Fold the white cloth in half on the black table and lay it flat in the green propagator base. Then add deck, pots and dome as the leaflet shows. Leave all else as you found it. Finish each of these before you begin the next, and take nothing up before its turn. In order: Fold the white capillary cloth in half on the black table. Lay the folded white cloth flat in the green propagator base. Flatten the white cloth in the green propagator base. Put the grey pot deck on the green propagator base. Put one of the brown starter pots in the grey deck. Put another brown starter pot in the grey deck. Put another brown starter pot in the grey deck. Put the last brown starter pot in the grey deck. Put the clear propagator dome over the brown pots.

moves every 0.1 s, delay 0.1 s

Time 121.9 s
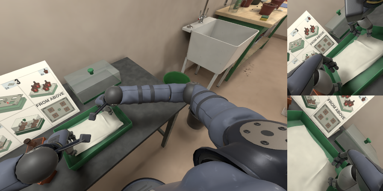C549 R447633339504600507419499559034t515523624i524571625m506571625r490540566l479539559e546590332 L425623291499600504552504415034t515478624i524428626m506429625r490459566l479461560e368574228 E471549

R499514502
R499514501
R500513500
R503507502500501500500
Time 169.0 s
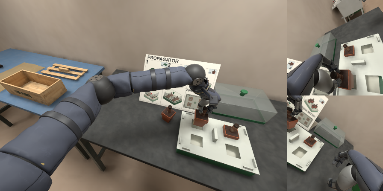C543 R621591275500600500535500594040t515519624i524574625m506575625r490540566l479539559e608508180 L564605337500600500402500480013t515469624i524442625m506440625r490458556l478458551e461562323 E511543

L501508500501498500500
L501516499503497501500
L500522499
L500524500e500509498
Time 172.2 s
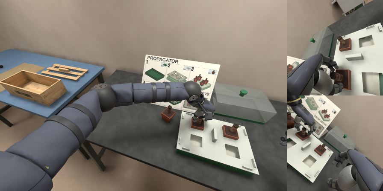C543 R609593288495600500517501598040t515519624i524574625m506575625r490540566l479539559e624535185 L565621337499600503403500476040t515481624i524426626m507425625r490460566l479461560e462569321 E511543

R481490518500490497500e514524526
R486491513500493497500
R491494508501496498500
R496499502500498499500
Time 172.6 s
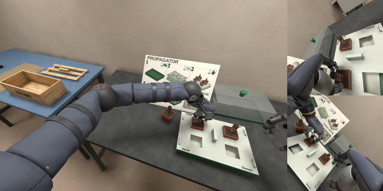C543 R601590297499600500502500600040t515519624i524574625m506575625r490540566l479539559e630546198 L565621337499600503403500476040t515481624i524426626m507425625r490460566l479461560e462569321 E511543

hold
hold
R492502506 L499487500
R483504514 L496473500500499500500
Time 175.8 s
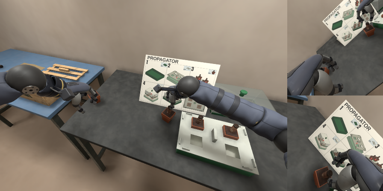C543 R530613356500600500501500600040t515519624i524574625m506575625r490540566l479539559e598575287 L439591332500600500456500410040t515481624i524426626m507425625r490460566l479461560e361551265 E511543

R500508499
R500515499t500502500i500498500m500498500
R501519500t501505499i499499500r500500499
R500519500t500503500i500498500m500498500r500501500e500505498
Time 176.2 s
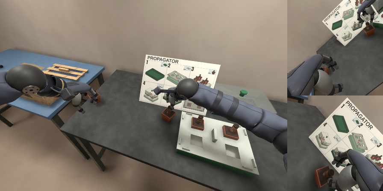C543 R530616356500600500501500600040t515520624i524574625m506574625r490540566l479539559e598576286 L439591333500600500456500410040t515481624i524426626m507425625r490460566l479461560e362551265 E511543

R500517500t500504500i500496500m500496500r500501500
R500513500m500496500
R500508499t500503500i500496500m500496500
Rt500504500i500496500m500496500r500499500
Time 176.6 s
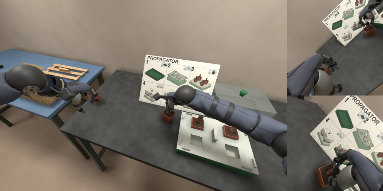C543 R530623356500600500501500600031t515524624i524570625m506570625r490541566l479539559e598579285 L439591332500600500456500410040t515481624i524426626m507425625r490460566l479461560e362551265 E511543

Ri500496500m500496500
Rt500504500i500496500m500496500
Rt500504500i500496500m500496500
Rt500504500i500496500m500496500
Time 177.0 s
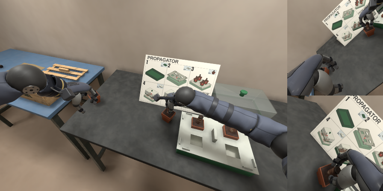C543 R530624355500600500501500600022t515528624i524565625m506565625r490540566l479539559e598579285 L439591333500600500456500410040t515481624i524426626m507425625r490460566l479461560e362551265 E511543

Rt500504500i500496500m500496500
Rt500499500i500496500m500496500
Ri500496500m500501500
Ri500495500
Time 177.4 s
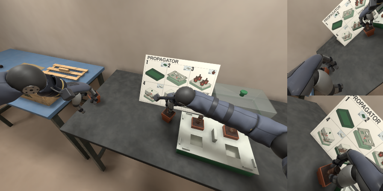C543 R530624355500600500501500600016t515530625i524561625m506562625r490540566l479539559e598579285 L439591333500600500456500410040t515481624i524426626m507425625r490460566l479461560e362551265 E511543

R500498500t500502500i499500500m500499500
R502488499t500509498i499498499m500495499r500500499l500501499
R505475496500499500500t501512497i499497498m500494498r500500497l501500497
R513464489500498500500t500508498i500497499m500496498
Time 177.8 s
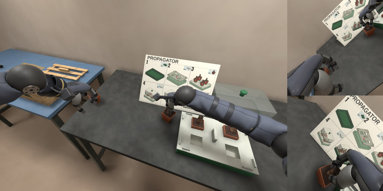C543 R531622355500600500501500600015t515530625i523559625m506562626r490540566l479539559e598578285 L439591332500600500456500410040t515481624i524426626m507425625r490460566l479461560e362551265 E511543

R520458483500496500500t500509498m500495498r500500497l501501497
R524457480500495500500t500510497i499496499m500494497r500500497l501500497
R526458478500495500500t501512496i499495498m500493497r500500497l500500498e527475482
R527460477499495500500t501513496m500492497r500500497l500500498e527477479
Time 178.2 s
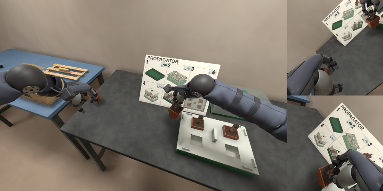C543 R538604349500600501496499600013t515532624i524558625m506562625r490540562l479540555e607571281 L439591333500600500456500410040t515481624i524426626m507425625r490460566l479461560e362551265 E511543

R529463476499494500500t501515496i499494498m500491497r500500497l500500498e526481475
R533472472499494500500t501515495m500491496l500501498
R537481469499493500500r500501498l500501498
R540491467499492500500
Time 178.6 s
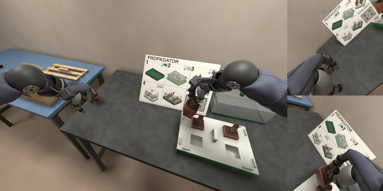C543 R551589338500600500488500599013t516532624i524558625m507562626r491540559l479540553e619562269 L439591332500600500456500410040t515481624i524426626m507425625r490460566l479461560e362551265 E511543

R541498466500492500500
R541504466500493500500r499501499l500501499
R540508466499493500500
R538514467499492500500
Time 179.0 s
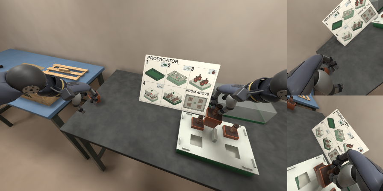C543 R571588321500600500475500597013t516532624i524558625m507562625r490541557l478541551e633559237 L439591333500600500456500410040t515481624i524426626m507425625r490460566l479461560e361551265 E511543

R537520469500493500500r500502499l500501500
R536525471500494501500
R532527473499494501500
R522526481499495500500
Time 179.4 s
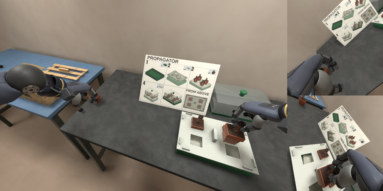C543 R586596309500600501466499594013t516532624i524558625m507562625r490542556l478542551e634554217 L439591333500600500456500410040t515481624i524426626m507425625r490460566l479461560e361551265 E511543

R512523490
R505514497
hold
hold
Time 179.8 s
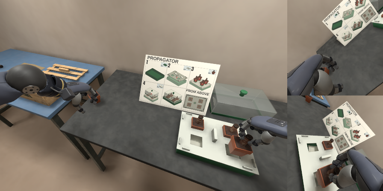C543 R592605303500600500461500592013t516532624i524558625m507562625r490543556l478542551e633550208 L439591332500600500456500410040t515481624i524426626m507425625r490460566l479461560e361551265 E511543

hold
hold
R499506499502501498500
R498512499503503498500
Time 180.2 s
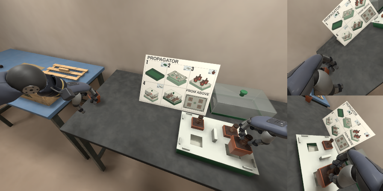C543 R592605303500600500462500592013t516532624i524558625m507562625r490543556l478542551e633550208 L439591333500600500456500410040t515481624i524426626m507425625r490460566l479461560e362551265 E511543

R498518499502502499500
R499523499
R500520500
R500515500
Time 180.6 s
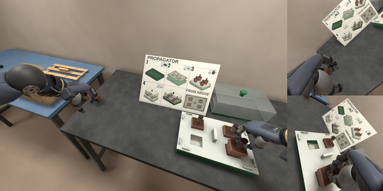C543 R592613303502600503464498593013t516532624i524558625m507562625r490543556l478542551e633551209 L439591333500600500456500410040t515481624i524426626m507425625r490460566l479461560e362551265 E511543

R500512500
R499510499
R499506499m499490495
R500502500
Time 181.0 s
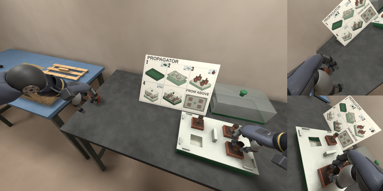C543 R592619303502600502464498593013t516532624i524558625m507562625r490543556l478542551e633552210 L439591333500600500456500410040t515481624i524426626m507425625r490460566l479461560e362551265 E511543

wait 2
R501500500t501508498i499497499m500495498
Rt500501500i500501500m500500501
R500499500t500498500i500502500m500501500
Rt500497500i500503500m500503500
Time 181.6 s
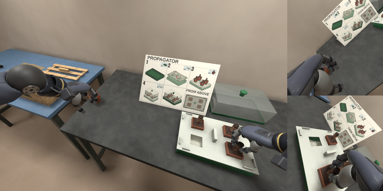C543 R592619303502600502464498593015t516531624i524559625m506562626r490543556l478542551e633552210 L439591333500600500456500410040t515481624i524426626m507425625r490460566l479461560e362551265 E511543

R500500500t500497500i500503500m500504499
Rt500493500i500510500m500508500r500499502l500499501
Rt500491500i500512500m500510500r500497503l501498505
Rt499492500i500511500r500498506l500499503
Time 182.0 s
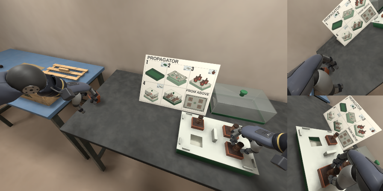C543 R592619303502600503464498593027t516526624i524566625m506569625r490542557l478542552e633552210 L439591332500600500456500410040t515481624i524426626m507425625r490460566l479461560e362551265 E511543

Rr500499504l501498505
Rr500500503l500499504
R500492500r500500502 L497502506500499500500
R501480499500501500500r500500502 L493504517
